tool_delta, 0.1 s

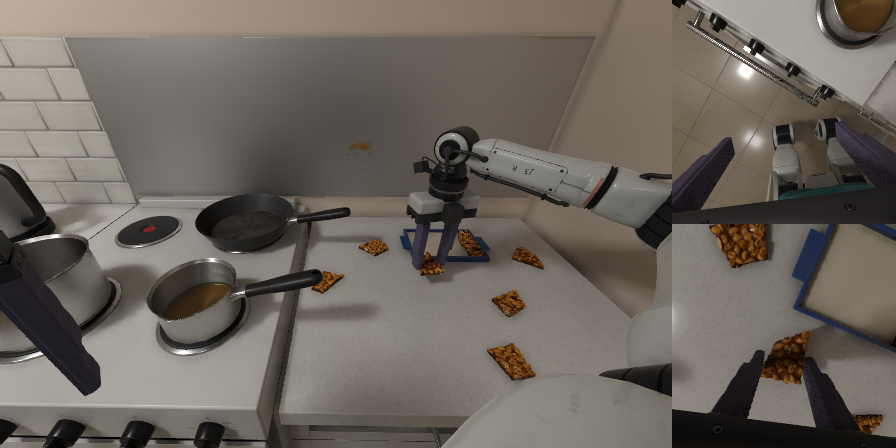R 211 389 471, -1 100 -1, 97 1 23, 50. L -257 216 76, 0 100 0, 78 0 63, 128. Base. Head -39 32. Camera 445, 0 53 85, 100 0 0

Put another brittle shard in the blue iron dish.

R527545500500501507498 L500500500 B500500500
